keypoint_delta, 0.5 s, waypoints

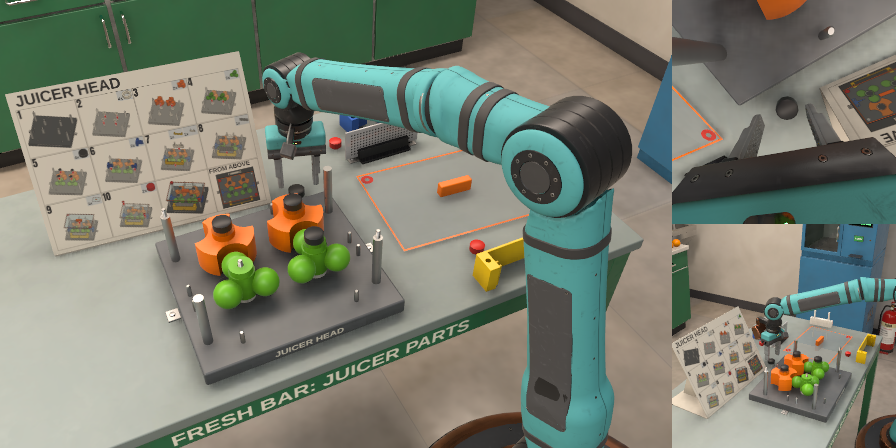R -87 840 1033, 0 100 0, -99 0 -14, 59. Base. Camera 884, -1 68 73, 100 1 0

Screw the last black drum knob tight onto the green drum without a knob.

R498524500501500498501500500 B500500500
